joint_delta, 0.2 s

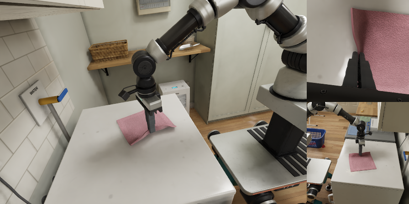R joints 0 46 1 77 -3 56 -15, 621 -10 886, 1 -3 -100, 29 -96 4, 3. Torso joints 167. Camera 649 469 1305, -9 -85 -52, -98 17 -11

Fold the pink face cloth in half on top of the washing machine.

R541504523473527534459498
